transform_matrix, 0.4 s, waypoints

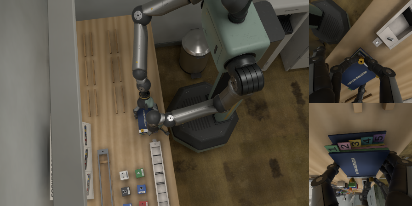R 465 93 30, 8 44 -89, -99 12 -3, 99, tips 0 -60 145, 23 55 146, 0 57 147, -23 57 146. L 438 188 56, -4 -2 -100, 84 53 -5, 11, tips 0 17 145, 23 -87 141, 0 -11 146, -23 -89 140. Base. Camera 551 625 1758, -8 -32 -94, -97 26 -1
right matrix: -0.093 -0.993 0.075 0.465 -0.889 0.117 0.442 0.093 -0.448 -0.026 -0.894 0.030; gripper: 0.099; thumb: 0.000 -0.060 0.145; index: 0.023 0.055 0.146; middle: 0.000 0.057 0.147; ring: -0.023 0.057 0.146
left matrix: -0.535 0.844 -0.041 0.438 0.845 0.534 -0.022 0.188 0.003 -0.046 -0.999 0.056; gripper: 0.011; thumb: 0.000 0.017 0.145; index: 0.023 -0.087 0.141; middle: 0.000 -0.011 0.146; ring: -0.023 -0.089 0.140
base: 0.000 0.000 0.000

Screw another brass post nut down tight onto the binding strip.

right matrix: -0.095 -0.993 0.073 0.465 -0.891 0.118 0.439 0.093 -0.445 -0.023 -0.895 0.026; gripper: 0.084; thumb: 0.000 -0.033 0.145; index: 0.023 0.044 0.147; middle: 0.000 0.039 0.148; ring: -0.023 0.040 0.147
left matrix: -0.217 0.975 -0.054 0.439 0.976 0.216 -0.012 0.187 0.000 -0.055 -0.998 0.056; gripper: 0.000; thumb: 0.000 -0.007 0.133; index: 0.023 -0.083 0.143; middle: 0.000 0.019 0.128; ring: -0.023 -0.083 0.143
